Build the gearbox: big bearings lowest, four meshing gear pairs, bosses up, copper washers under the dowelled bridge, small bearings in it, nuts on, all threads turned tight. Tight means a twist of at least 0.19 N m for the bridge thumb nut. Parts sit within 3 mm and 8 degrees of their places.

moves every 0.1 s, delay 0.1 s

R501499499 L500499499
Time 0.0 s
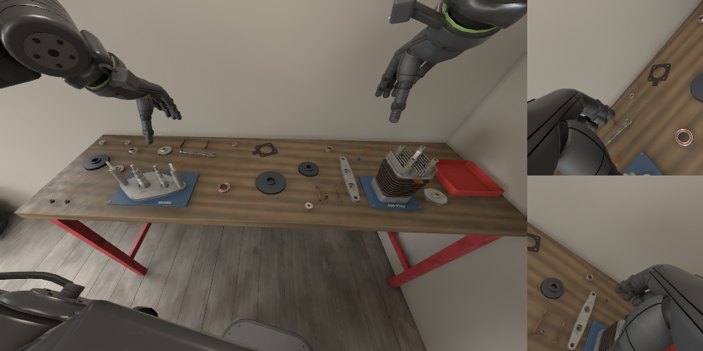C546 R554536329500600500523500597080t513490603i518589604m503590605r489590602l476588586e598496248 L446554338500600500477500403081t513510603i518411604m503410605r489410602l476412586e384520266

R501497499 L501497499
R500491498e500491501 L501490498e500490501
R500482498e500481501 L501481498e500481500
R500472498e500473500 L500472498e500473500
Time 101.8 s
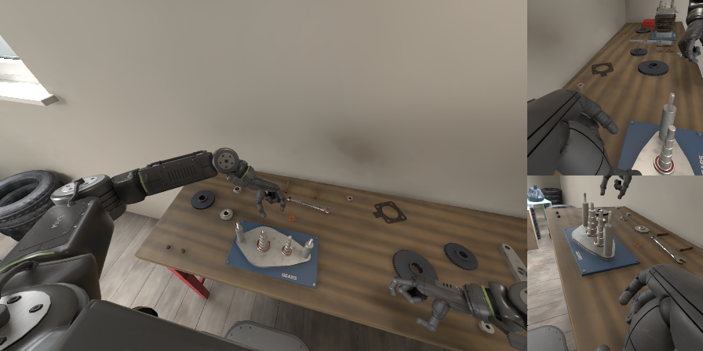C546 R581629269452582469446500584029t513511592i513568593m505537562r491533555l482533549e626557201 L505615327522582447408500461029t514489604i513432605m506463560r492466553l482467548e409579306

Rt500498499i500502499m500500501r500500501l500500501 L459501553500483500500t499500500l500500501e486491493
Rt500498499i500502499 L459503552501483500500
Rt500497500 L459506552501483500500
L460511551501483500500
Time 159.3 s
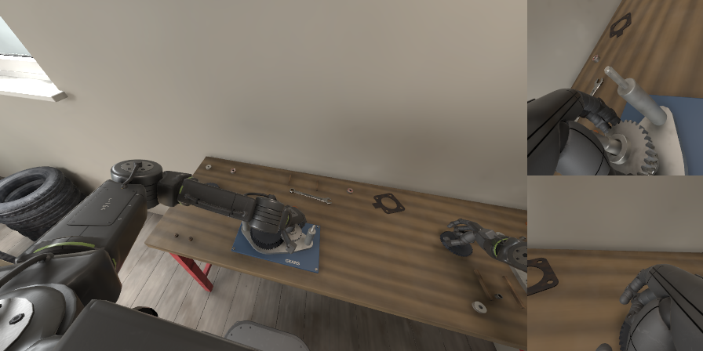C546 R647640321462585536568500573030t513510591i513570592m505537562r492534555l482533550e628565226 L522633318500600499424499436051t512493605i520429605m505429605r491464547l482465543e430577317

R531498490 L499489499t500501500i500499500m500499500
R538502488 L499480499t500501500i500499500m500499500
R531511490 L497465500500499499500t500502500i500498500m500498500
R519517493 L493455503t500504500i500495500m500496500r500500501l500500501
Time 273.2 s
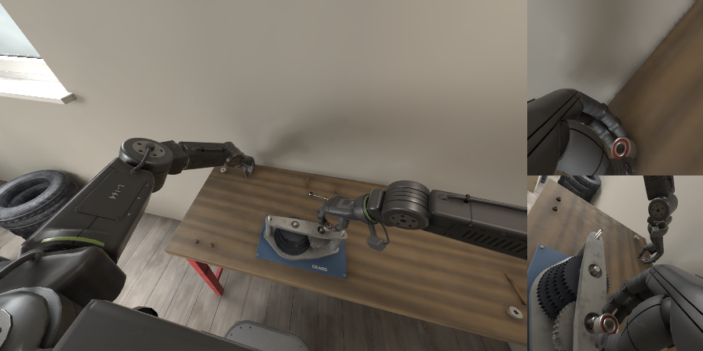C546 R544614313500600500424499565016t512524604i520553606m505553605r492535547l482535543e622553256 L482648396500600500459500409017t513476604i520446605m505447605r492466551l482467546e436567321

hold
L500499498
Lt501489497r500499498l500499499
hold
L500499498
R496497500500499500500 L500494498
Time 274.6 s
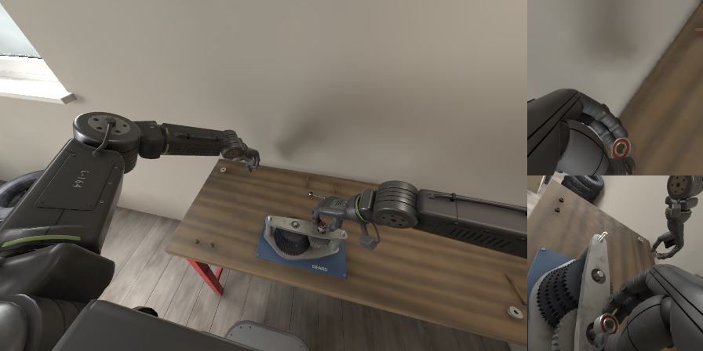C546 R541616314500600500423500564016t512524604i520553606m505553605r492535547l482535543e620554259 L489629384500600501447500415017t513476604i520446605m505447605r492465547l482465543e427552320

L529478442499516500500e490482495
L529481441499516500500e493484496
L529484440499516500500e498487498
L529486439499516500500e500491499
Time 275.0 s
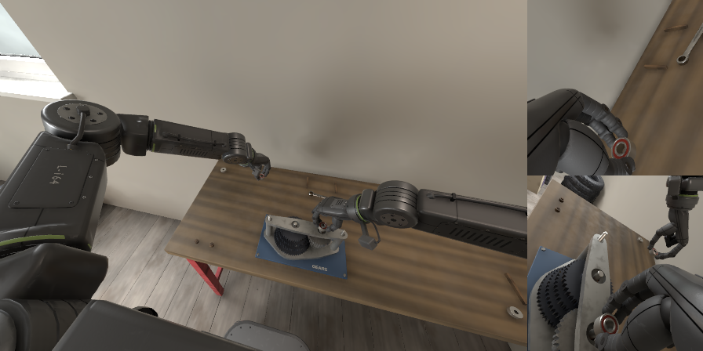C546 R541616314500600500423500564016t512524604i520553606m505553605r492535547l482535543e620554259 L499622365500600501433500426017t513476604i520446605m505447605r492465547l482465543e422546318

L530487439499516499500e505494501
L530489439499515499500e507495502
L530490440499514500500
L527492445500512500500
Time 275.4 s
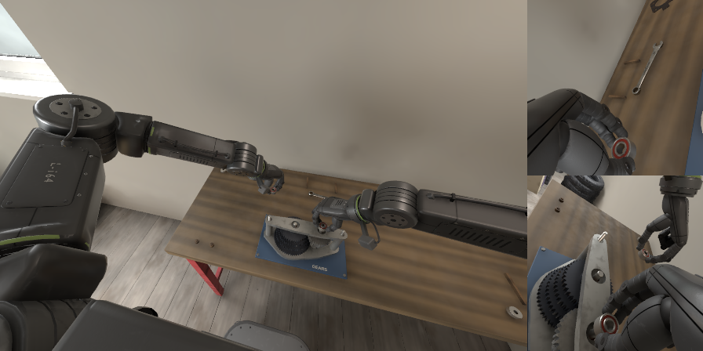C546 R541616314500600500423500564016t512524604i520553606m505553605r492535547l482535543e620554259 L509618345500600501421501439017t513476604i520446605m505447605r492465547l482465543e422543317

L522493454500509500500
L515495468499506500500
L508497482
L503499492499502499500
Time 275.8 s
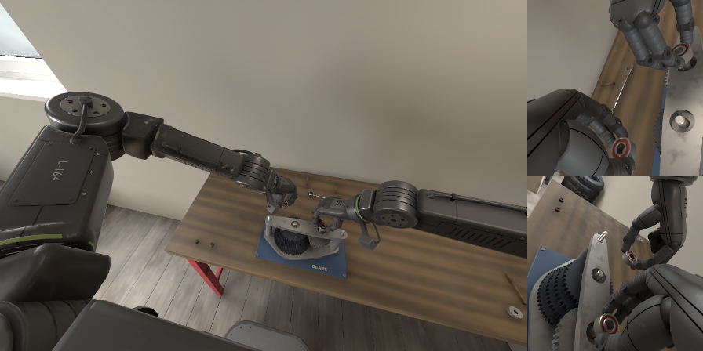C546 R541616314500600500423500564016t512524604i520553606m505553605r492535547l482535543e620554259 L516616331500600500415500447017t513476604i520446605m505447605r492465547l482465543e426543319

hold
hold
L499499499500500500500
hold
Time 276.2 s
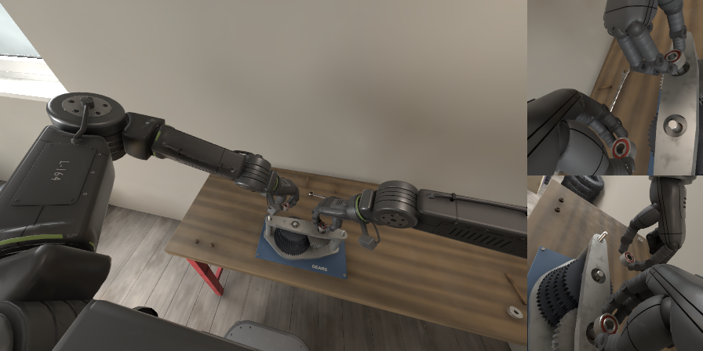C546 R541616314500600500423500564016t512524604i520553606m505553605r492535547l482535543e620554259 L516616330500600500415500448017t513476604i520446605m505447605r492465547l482465543e426543319

R500501498
R501502499
R501503499
R500502499
R499502499
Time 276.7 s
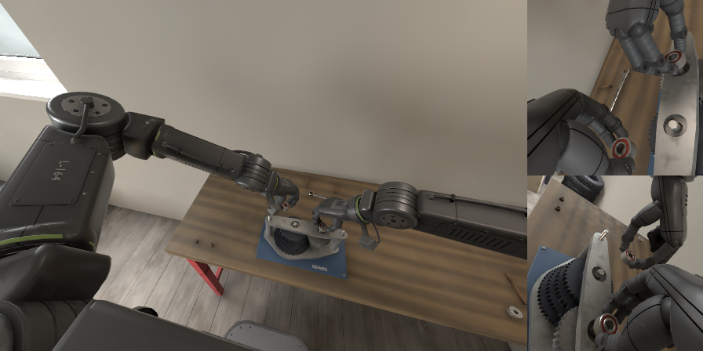C546 R542617314500600500423500564016t512524604i520553606m505553605r492535547l482535543e620555259 L516616330500600500415500448017t513476604i520446605m505447605r492465547l482465543e426543319

R499503499
R499504499
R500505499
hold
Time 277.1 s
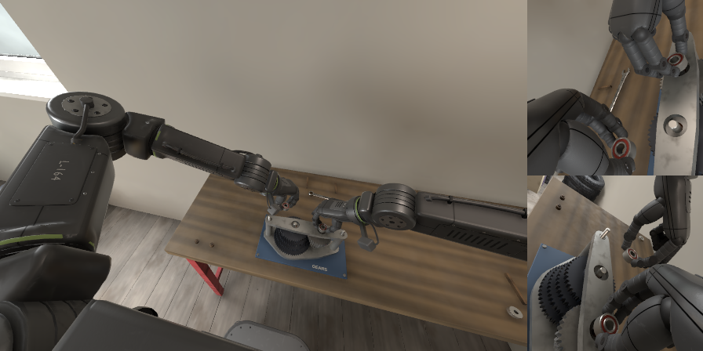C546 R542618314500600500423500564016t512524604i520553606m505553605r492535547l482535543e620555259 L516615330500600500415500448017t513476604i520446605m505447605r492465547l482465543e426543319

hold
Rt501512497i498492498r500501500
hold
hold
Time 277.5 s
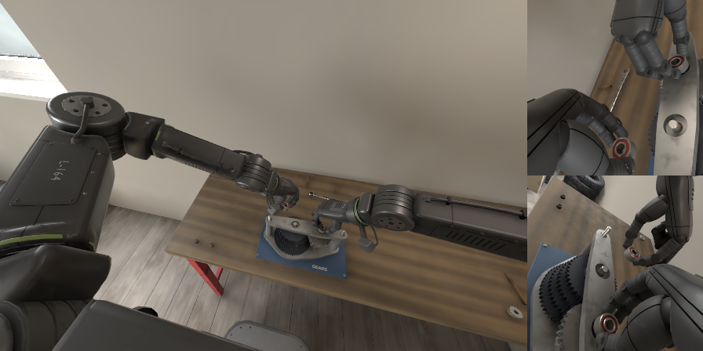C546 R542619314500600500423500564016t512524604i520553606m505553605r492535547l482535543e620556259 L516616330500600500415500448017t513476604i520446605m505447605r492465547l482465543e426543319

R499501499
R499503499t500509498i499494498m500496499
Rt500503499i500498499m500499499
R500502499t500499500i500501500m500501500 Lt502489497i499506498m500504499r500499500
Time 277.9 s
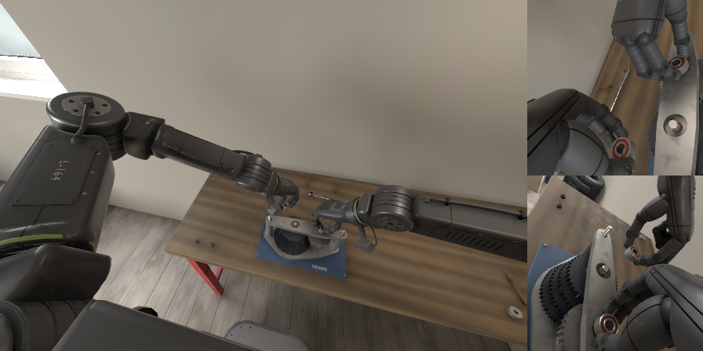C546 R542619314500600500423500564017t512524605i519553606m505553606r492536547l482535543e620556259 L516616330500600500415500448017t513476604i520446605m505447605r492465547l482465543e426543319

Ri500502500m500501500
Rt500499500i500502500m500502500
Rt500498500i500503500m500503500
Rt500495500i500507500m500506500r500499501l500499501
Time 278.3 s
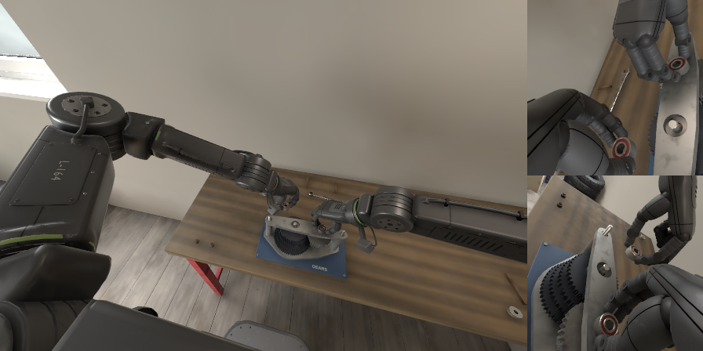C546 R542620314500600500423500564021t512522605i519556606m505555606r492536547l482535543e620556259 L516615330500600500415500448017t513476604i520446605m506446605r492464547l482465543e426543319

Ri500505500r500499504l500500502
Ri500504500r500499503l500498504
Rt501500500r500499506l500499502
R499499499i501500500l501498504
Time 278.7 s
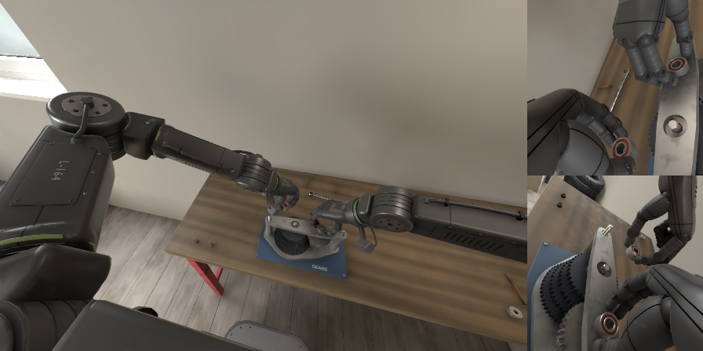C546 R542620314500600500423500564030t512518605i519561606m505560606r492534551l482534546e620556259 L516616330500600500415500448017t513476604i520446605m506447605r492464547l482465543e426543319

R499494499
R499490499t500504500i500496500m500497500r500500502l500499503
R499490499t500506500i500494500m500494500l500500502
Ri500493500
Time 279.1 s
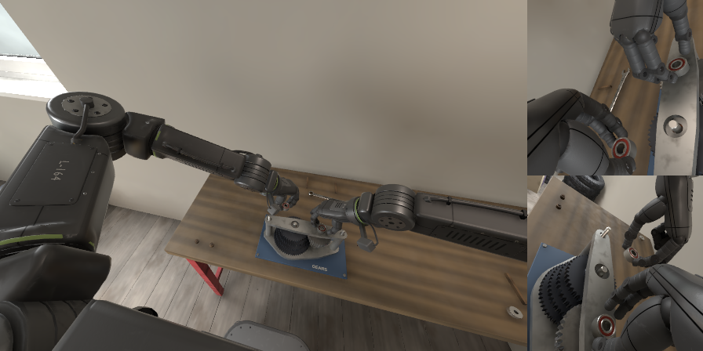C546 R542618314500600500423500564026t513520605i520559606m505559606r492534555l482532549e620556259 L516616330500600500415500448017t513476604i520446605m506447605r492464547l482465543e426543319

Rt500505500i500493500m500494500
Rt500504500i500493500m500494500
Rt500505500i500494500m500494500
Rt500505500m500495500
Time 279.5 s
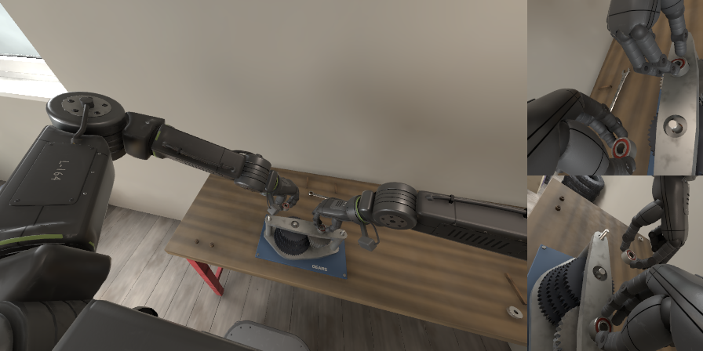C546 R542617314500600500423500564012t513526605i520551606m505551606r492534555l482533550e620555259 L516616330500600500415500448017t513476604i520446605m506447605r492464547l482465543e426543319

Rt500501499i500497499m500498499
Rt500506498i499496498m500496498r500500499l500500499
R500504499t500502500i500499500m500499500r499500500l501500500 Lt500490497
R500508499l501500500
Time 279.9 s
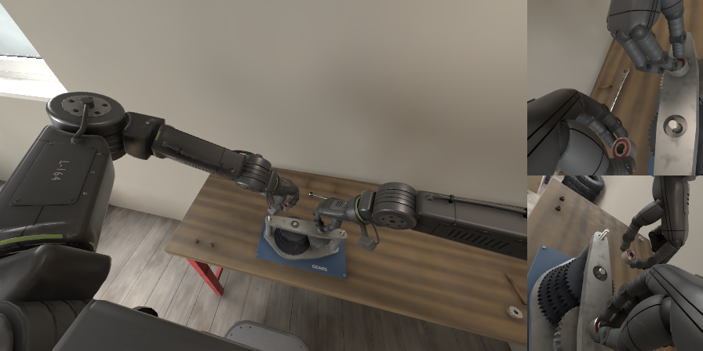C546 R542617314500600500423500564002t513531604i520546605m505547604r492534555l482533550e620555259 L516616330500600500415500448017t513476604i520446605m506447605r492464547l482465543e426543319

R500512499i500502501r500500501l500500501
R500516499t500502500i500501500m500499500
R500518499t500507498i500499499m500498499r500500498l500500498
R501519499t500506498m500499500
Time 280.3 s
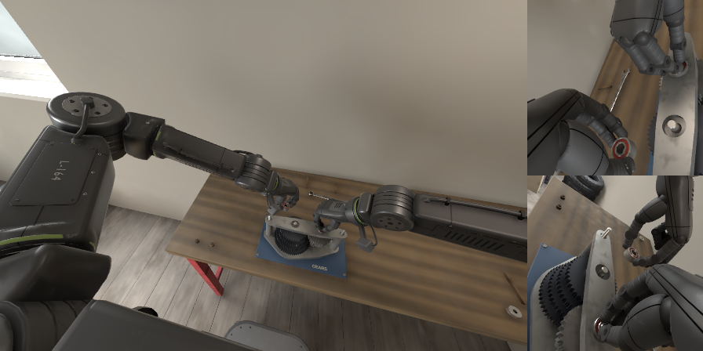C546 R542619314500600501423499564001t513531604i519545604m505545604r492534556l482533550e620556260 L516616330500600500415500448017t513476604i520446605m506446605r492464547l482465543e427543320

R501519500t500504499i500501500m500501500
Rt501501500r500500498l501500498
Rt501504499i500500501m500501500r500500498
Rt502508498i500498500m500498500r500500498l501500498
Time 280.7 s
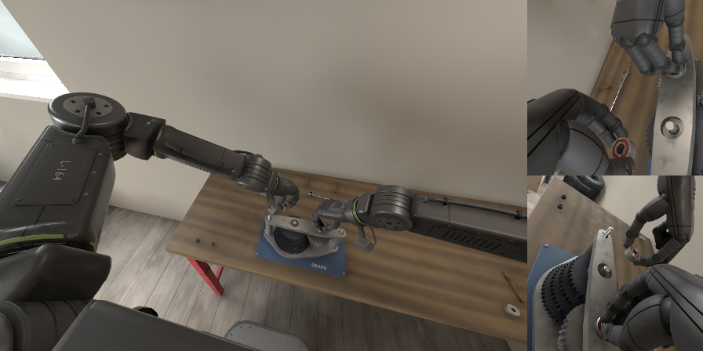C546 R542619315500600501423500564000t512534603i519544604m505544603r491534553l482533548e620557262 L516616331500600500415500448017t513476604i520446605m506446605r492464547l482465543e427544321

Rr500500498l500500498
Rt502510497m500498499r500500498
R500512502t502508498e499501502 L502499499
R500500502t501503500i500503501m500503501r500500501l500500501 L505495492
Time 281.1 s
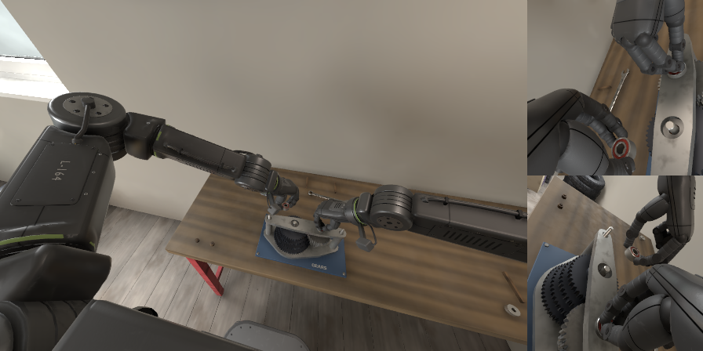C546 R542619315500600500423500564000t512534603i519542603m505542603r492533551l482533545e620557261 L516615331500600500415500448017t513476604i520446605m506446605r492464547l482465543e427544321

R510488498500502500500t501497501i501506502m500506502r500501503l500500503 L511492482500499500500
R527478491500505500500t500495501i501507502m501506502r500500503 L517489470
R545474482501507500500 L518493466e523499505
R557481474501508500500r500500502l500500501 L514503470500499500500
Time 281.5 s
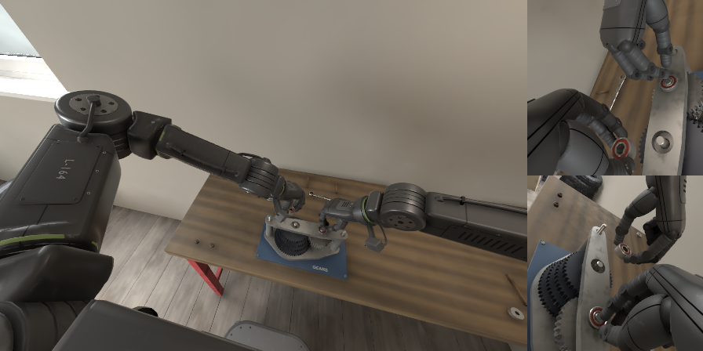C547 R547615312500600499425501566004t513531604i520548605m505548605r492534553l482533548e622554255 L521613323500600500415500447017t513476604i520446605m506446605r492464547l482465543e429543319

R563493472501509500500l500500502 L508510482t502490498m499505498
R565501473500509500500
R565507475499510500500r500500501
R565509475499510500500
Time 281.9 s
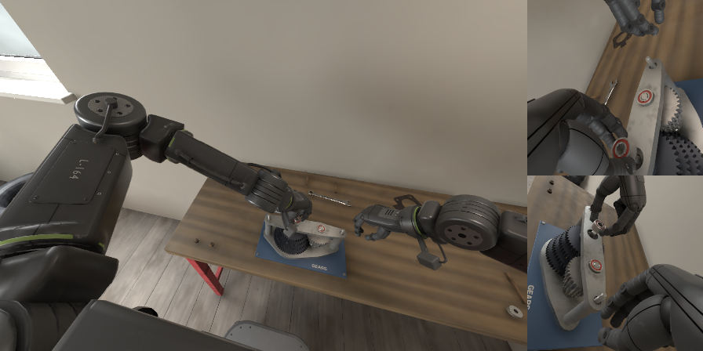C546 R568612304500600501432499573007t512529604i520549606m506549605r492534555l482533550e628553234 L523615318500600500415500447017t513476604i520446605m505447605r492464547l482465543e434544322

R565511474499511500500
R566512474500511499500
R565513474500512499500
R565514474500512499500
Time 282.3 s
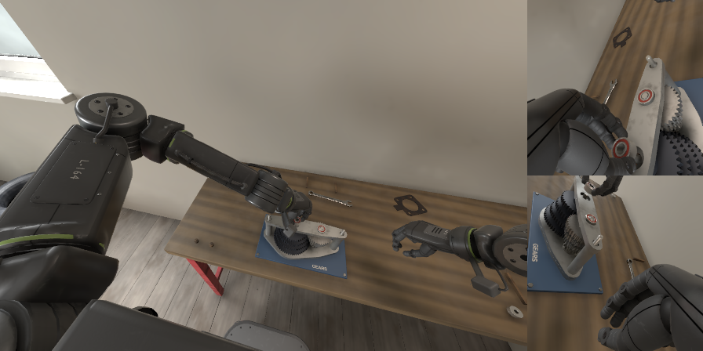C546 R590616296499600500442499581007t512529604i520549606m506549605r492534555l482533550e628555212 L523615318500600500415500447017t514476604i520446605m505447605r492464547l482465543e434545322

R564515475500512499500
R564515475500511499500e490503471
R563516475499511499500e492503478
R563516475499511500500e493504482 Lt500489497m500504499
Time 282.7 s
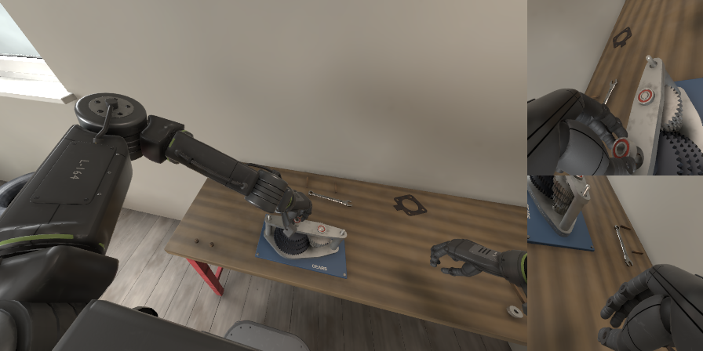C546 R612621288500600501454499589007t512529604i520549606m506549605r492534555l482533550e625555198 L523615318500600500415500447017t514476604i520446605m505447605r492464547l482465543e434544322

R563517475500511500500e495503488
R563517475500511499500e496506492
R564517475500511499500e498505496
R563517475500510499500
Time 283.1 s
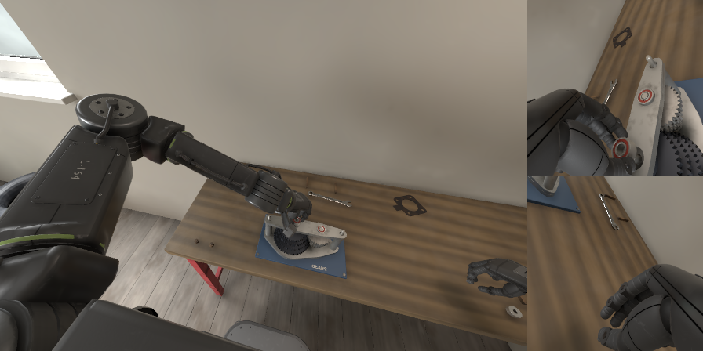C546 R634628280499600500465499594007t512529604i520549606m506549605r492534555l482533550e623557193 L523616318500600500415500447017t513476604i520446605m505447605r492464547l482465543e434545322

R563518475500510499500
R562517476500509499500
R557516478500508499500
R548513482500506499500
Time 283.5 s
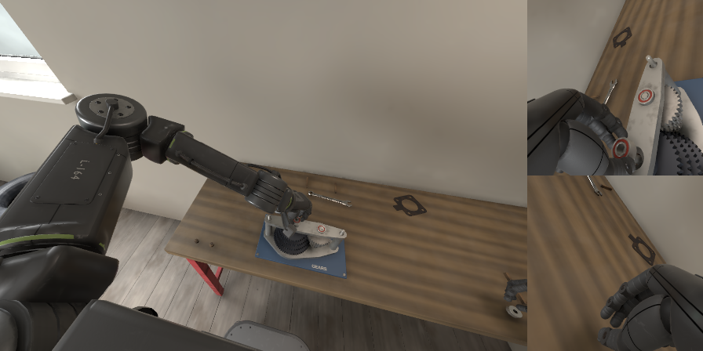C546 R655634271499600500476499597007t512529604i520549606m506549605r492534555l482533550e624559195 L523615318500600500415500447017t513476604i520446605m505447605r492464547l482465543e434545322

R534509487500504498500
hold
hold
R500499499
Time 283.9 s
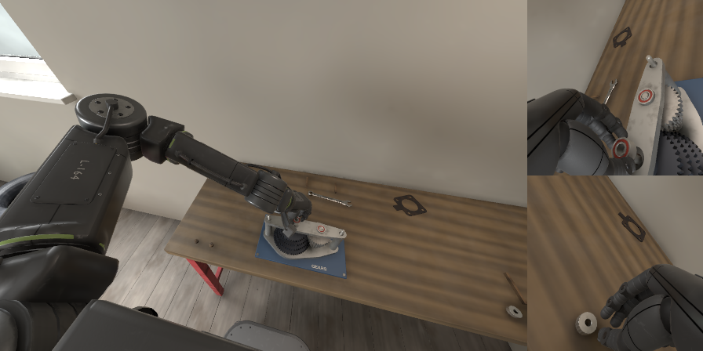C546 R667637267500600501480499598007t512529604i520549606m506549605r492534555l482533550e625559200 L523616318500600500415500447017t513476604i520446605m505447605r492464547l482465543e434545322

hold
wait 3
R498499500 L498500500
hold
hold
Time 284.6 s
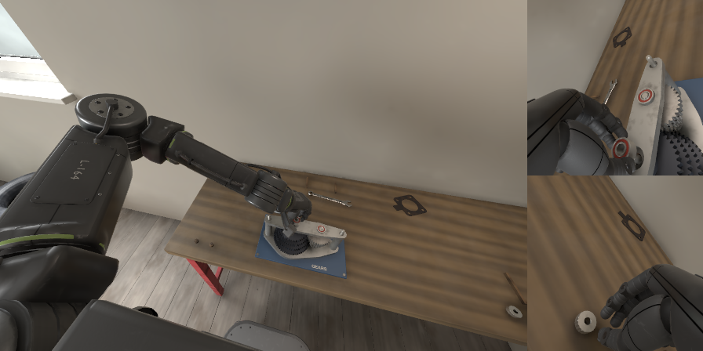C546 R667637268501600500481500598007t512529604i520549606m506549605r492534555l482533550e626559201 L523616318500600500415500447017t513476604i520446605m505447605r492464547l482465543e434545322

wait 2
Rt500496501i500506501m499498498
Rt500484503i499519503m498489488
Rt500470502i497530501m499486472
Rt500466498i494532497m501492465
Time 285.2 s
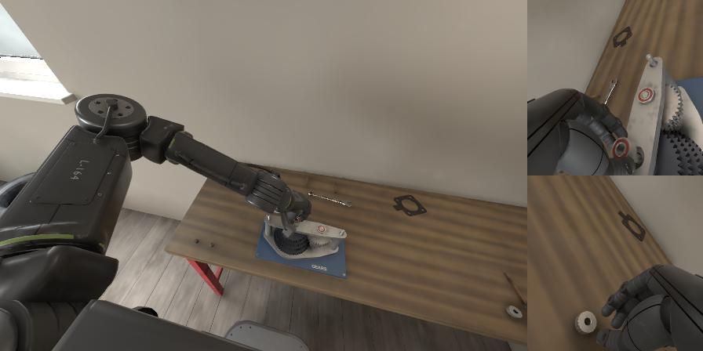C546 R667637268501600500480500598013t512525605i520556607m504545601r492534555l482533550e626559201 L523616318500600500415500447017t513476604i520446605m505447605r492464547l482465543e434545322

Rt501475496i495522495m501499471
Ri495511497
Rm500500494
hold
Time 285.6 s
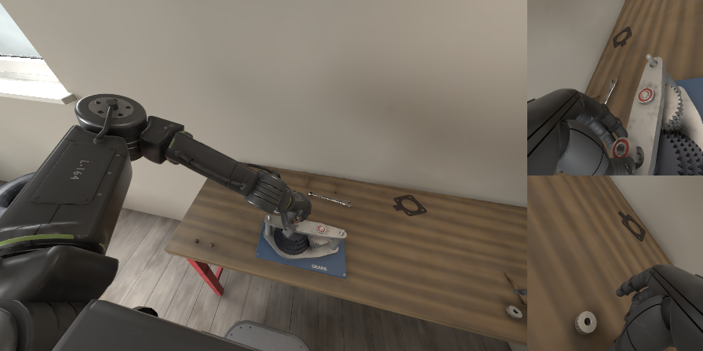C546 R667637268501600500480500598058t513492604i514588604m505537564r492534555l482533550e626559201 L523616318500600500415500447017t513476604i520446605m505447605r492464547l482465543e434545322

hold
hold
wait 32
Lt500490497m501505498
hold
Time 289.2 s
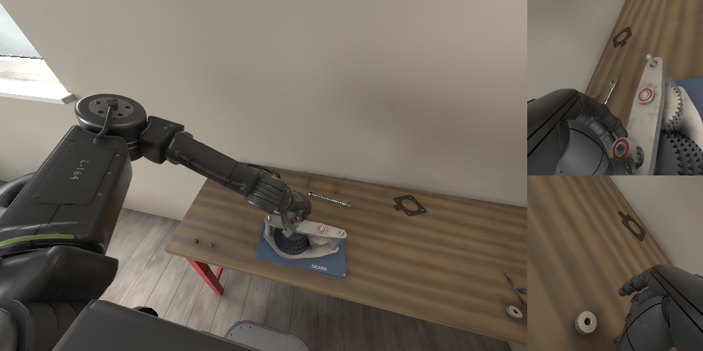C546 R667637268501600500480500598060t513490603i513589604m505536562r492534555l482533550e626559201 L523616318500600500415500447017t513476604i520446605m505447605r492464547l482465543e434545322

hold
hold
L498502500
L497504500
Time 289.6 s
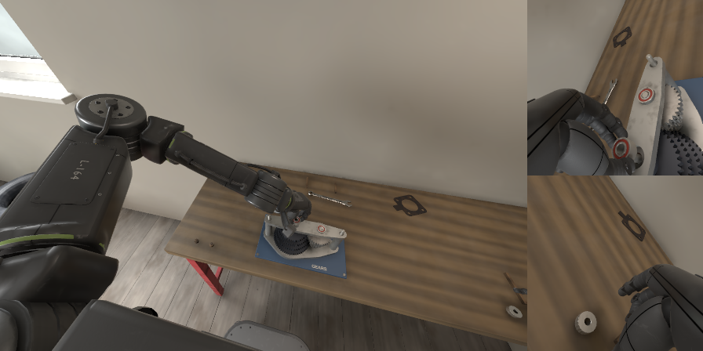C546 R667637268501600500480500598060t513490603i513589604m505536562r492534555l482533550e626559201 L523616318500600500415500447017t512476604i520447605m506447605r492464547l482465543e434545322

L497504500
L498503499
L499502499
L499503499
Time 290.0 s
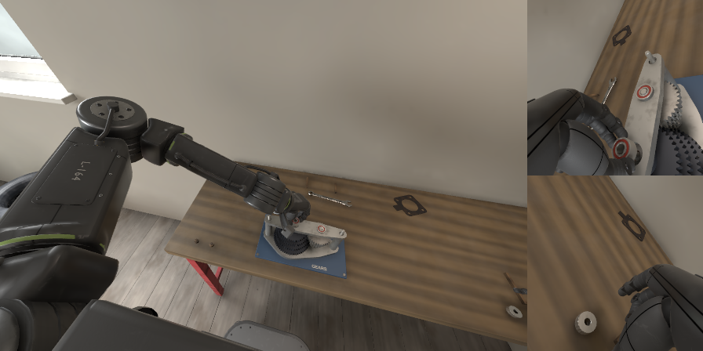C546 R667637268501600500480500598060t513490603i513589604m505536562r492534555l482533550e626559201 L522617319500600500415500447017t512476604i520447605m506447605r492464547l482465543e433546322

L499504500
L499505499
hold
hold
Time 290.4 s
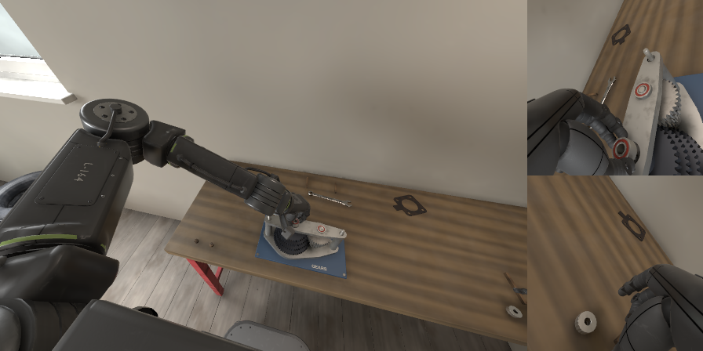C546 R667637268501600500480500598060t513490603i513589604m505536562r492534555l482533550e626559201 L522619319500600500415500447017t512476604i520447605m506447605r492464547l482465543e433547322

hold
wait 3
Lt502489497
hold
hold
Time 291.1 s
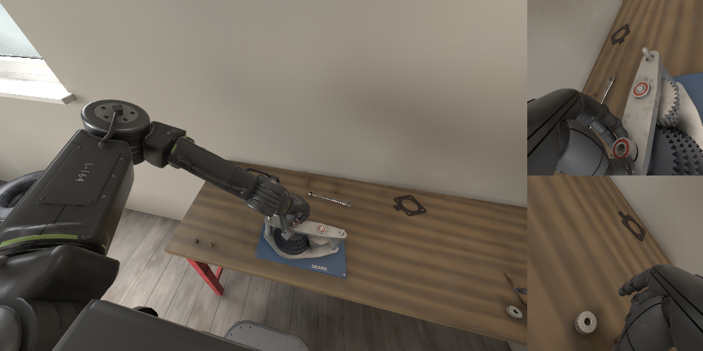C546 R667637268501600500480500598060t513490603i513589604m505536562r492534555l482533550e626559201 L522619319500600500415500447017t513476604i520447605m506447605r492464547l482465543e434548322

hold
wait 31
L499501500
L499503500t501492498i499504499m499504498
Lt500497500i500501500m500501500
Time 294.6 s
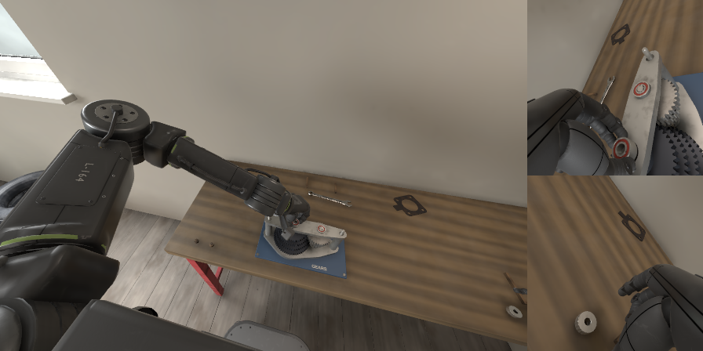C546 R667637268501600500480500598060t513490603i513589604m505536562r492534555l482533550e626559201 L522619319500600500415500447017t513476604i520447605m506447605r492464547l482465543e434548322

Lt500501500i500499500m500499500
Lt500501500i500499500m501498500
Lt500502500i500498500m500498500
Lt500502500i500497500m500497500
Lt500504500i500496500m500496500
Lt500504500
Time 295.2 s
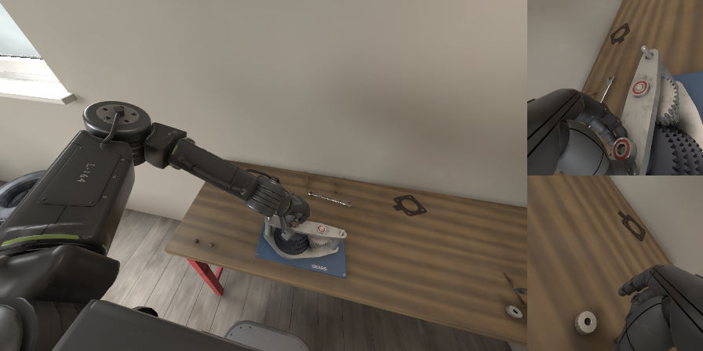C546 R667637268501600500480500598060t513490603i513589604m505536562r492534555l482533550e626559201 L523620319500600500415500447022t513479605i520444605m506445605r492464547l482465543e434548322

Lt500504500
hold
L498499499
L499494499t500500499
L499490499t500496500i500503500m499503500r500503509l501502507
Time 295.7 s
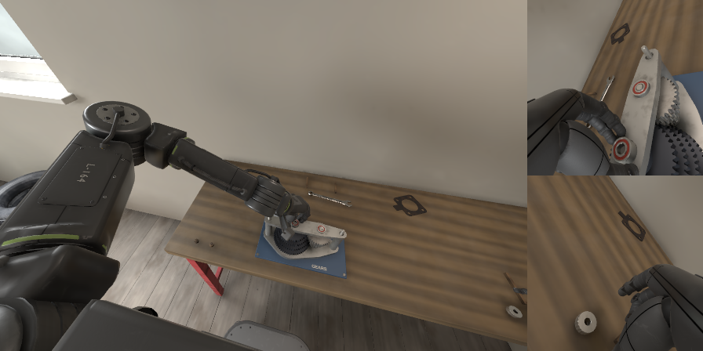C546 R667637268501600500480500598060t513490603i513589604m505536562r492534555l482533550e626559201 L522620319500600500415500447029t513483604i520441605m506441605r492464547l482465543e434548322

L500490499t500495500i500505500m499505500
hold
Lt499496500i500505500m500505500
L499499499t499496500i500505500m500505500
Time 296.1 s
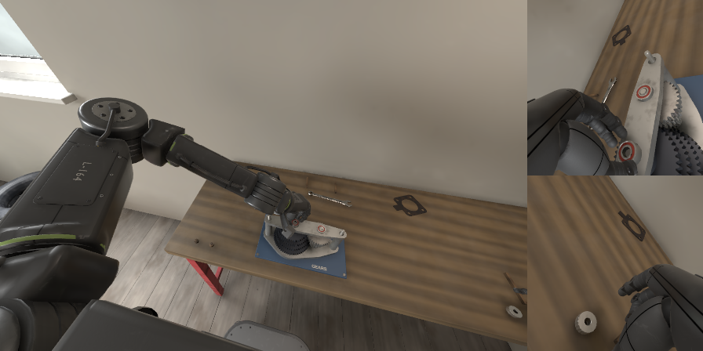C546 R667637268501600500480500598060t513490603i513589604m505536562r492534555l482533550e626559201 L523617319500600500415500447021t513479604i520445605m505445605r492467555l482467549e433546322

Lt500496500i500505500m500505500
Lt500496500i500505500m500504500
Lt500496500
Lt500496500
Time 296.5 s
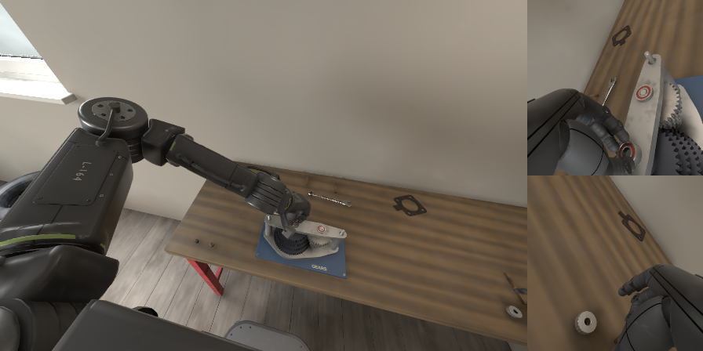C546 R667637268501600500480500598060t513490603i513589604m505536562r492534555l482533550e626559201 L523617319500600500415500447011t513474604i520451605m505451605r492467556l482467550e433546322

Lt500496500m500501500
Lt500497499i499502499m500502499r500499499
Lt500499500i499500500m500501500r500499500
L499500499t500498500i499501500m500501500
L499504499t500494498i500503499m500503499r500500499l500500499
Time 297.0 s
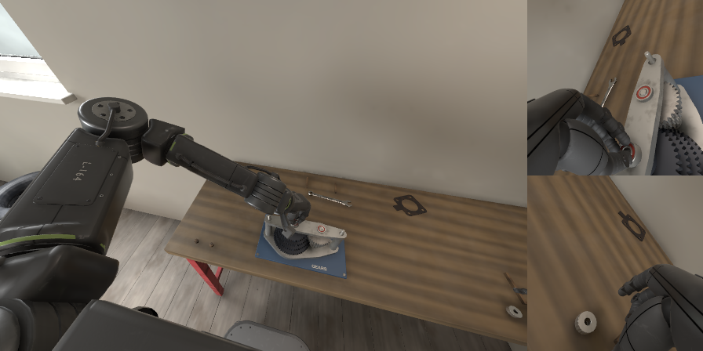C546 R667637268501600500480500598060t513490603i513589604m505536562r492534555l482533550e626559201 L523617319500600500415500447003t513469604i520453605m505453605r492466555l482467550e433546322

L499508499t500499500i501500500m500499500r500501500l500500501
L498513499
L498516500t500503501i500497501r500500501l500500501
L498517500t500503502
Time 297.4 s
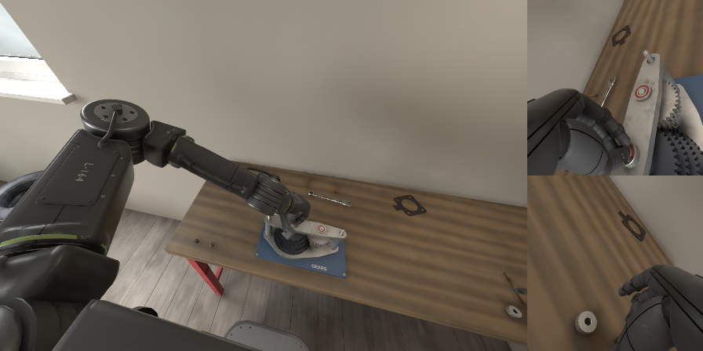C546 R667637268501600501480500598060t513490603i513589604m505536562r492534555l482533550e626559201 L523618319500600500415500447000t513466603i520455604m505455604r492467555l482467550e434548322

L498518500t500504502i500496502m501496503
L498519500t501501501i500499501m500499501r500500499e505510501
Lt501496498i500502499m500503499r500500498l500500498
Lt501494498i500502499r500500497
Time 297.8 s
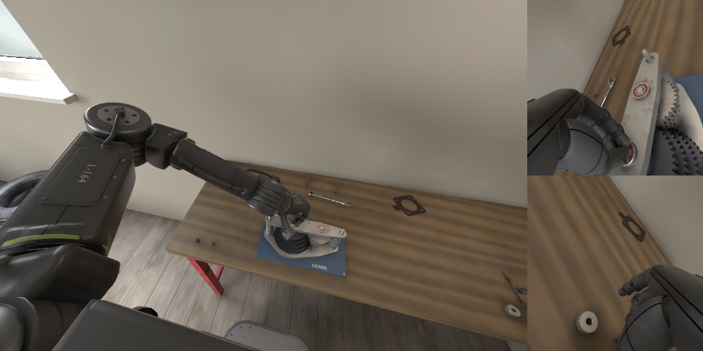C546 R667637268501600501481499598060t513490603i513589604m505536562r492534555l482533550e626559203 L524619320501600501415501447000t512466603i519455605m505454605r492466556l482467550e435549324

Lt501496499i500501499m500502499
L498518501t502493499i500502500m500503499r500500498l501500498
Lt502492498i500503500m500504499r500500498
Lr500500498l501500498
Lr500500498l500500498
Lt502497499i500499500m500502499r500500498l500500498
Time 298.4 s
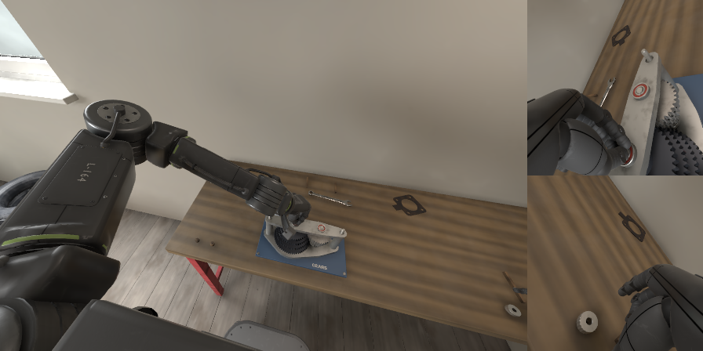C546 R667637268501600501480499598060t513490603i513589604m505536562r492534555l482533550e626559202 L524619320501600501415501447000t512465603i519458604m505455604r492466551l483467547e435548323

Ll500500498
Lt501499500m500501500r499499499l500499499
Lt502497500
Lm500502500
Lt502495499i500501500r500499500
Lm500503499r500499499
Lt502495499l500500499
Lt502497500i500500501m500502500
hold
Lr500500501l500500501
hold
Li500499500
Lt502498500i500498500m500501500
Lt501500500m500500501
hold
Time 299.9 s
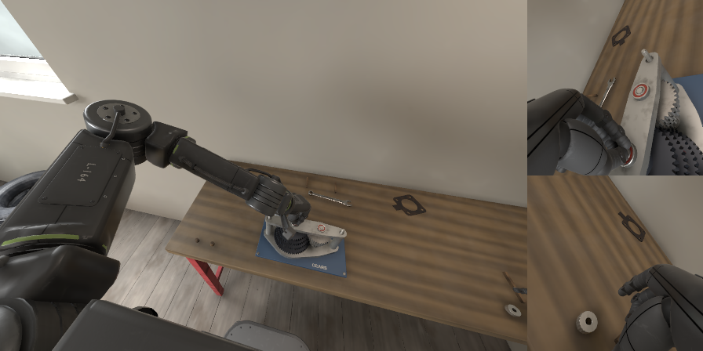C546 R667637268501600501480499598060t513490603i513589604m505536562r492534555l482533550e626559202 L524619320501600501415501447000t512464602i519457604m505455604r492465550l482466545e435548324

Lt502498500m500501500r500500501
Lt502495499i500501500m500503499r500500499
Lt502494499l500500499
Lr500499498
Lt502497500i500500501m500502500
Lr500500501l501500500
Ll501500501
Li500499500
hold
